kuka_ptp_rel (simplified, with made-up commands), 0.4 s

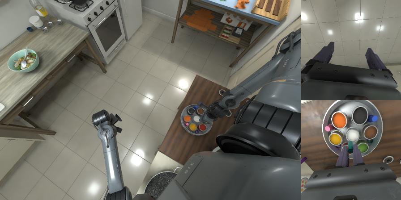R joints -35 94 -51 125 -5 -32 -97, 64 -420 131, 0 0 -100, 20 -98 0, 17. L joints 13 -6 -29 82 12 -96 18, 462 33 149, 0 0 -100, 0 100 0, 94. Torso joints 693. Base. Camera 199 -40 940, 25 -26 -93, -72 -69 0

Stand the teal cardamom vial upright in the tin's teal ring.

R: PTP_REL {A1 -1.73, A2 4.81, A3 -3.87, A4 -8.90, A5 6.55, A6 12.65, A7 -0.38}
R: GRIP(12.7)
